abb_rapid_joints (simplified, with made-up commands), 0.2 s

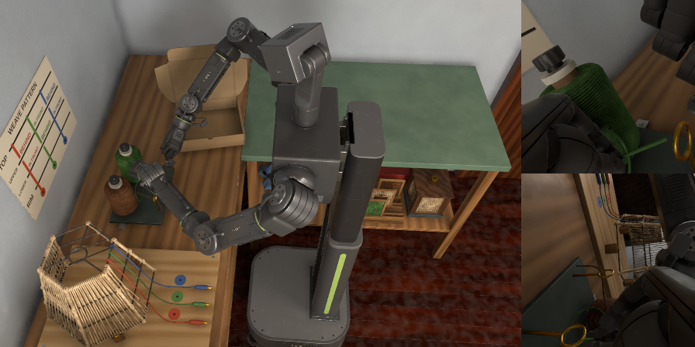R joints 93 58 -127 106 -31 8 60, 511 -176 131, 57 12 -81, -9 99 9, 8, tips 13 25 105, 13 53 105, 5 37 63, -8 34 55, -18 33 50. L joints 40 0 -48 67 33 -45 12, 583 -125 88, 3 -31 -95, -81 54 -21, 0, tips 12 -35 106, 14 -43 105, 6 -37 57, -8 -35 50, -18 -34 45. Torso joints 791. Base. Camera 105 819 1358, 5 -61 -79, -100 -7 0
T_ROB_R: MoveAbsJ [92.7,58.1,-127.4,106.3,-30.6,7.8,59.8], v10, fine, tool0;
T_ROB_R: g_MoveTo 7.8;
T_ROB_R: Set_thumb [12.7,24.7,104.7];
T_ROB_R: Set_index [12.8,53.4,105.3];
T_ROB_R: Set_middle [5.5,36.8,62.6];
T_ROB_R: Set_ring [-8.1,34.2,55.1];
T_ROB_R: Set_little [-18.2,32.8,49.9];
T_ROB_L: MoveAbsJ [40.2,-0.3,-48.5,67.3,33.1,-45.3,12.2], v10, fine, tool0;
T_ROB_L: g_MoveTo 0.0;
T_ROB_L: Set_thumb [11.8,-35.2,105.5];
T_ROB_L: Set_index [13.9,-42.9,105.4];
T_ROB_L: Set_middle [5.5,-36.9,56.8];
T_ROB_L: Set_ring [-8.4,-35.0,50.3];
T_ROB_L: Set_little [-18.2,-34.0,45.4];
Set_torso [791.0];
Set_base [0.0,0.0,0.0];

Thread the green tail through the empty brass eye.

T_ROB_R: Set_thumb [12.6,24.7,104.7];
T_ROB_R: Set_index [12.6,53.7,105.3];
T_ROB_R: Set_middle [5.4,36.8,61.9];
T_ROB_R: Set_ring [-8.1,34.2,54.8];
T_ROB_R: Set_little [-17.9,32.7,49.5];
T_ROB_L: MoveAbsJ [40.0,-0.4,-48.6,68.2,31.2,-45.9,13.5], v20, fine, tool0;
T_ROB_L: Set_thumb [12.9,-43.4,102.8];
T_ROB_L: Set_index [14.8,-35.3,103.2];
T_ROB_L: Set_middle [5.5,-36.9,57.1];
T_ROB_L: Set_ring [-8.4,-34.4,50.9];
T_ROB_L: Set_little [-18.0,-33.4,45.9];
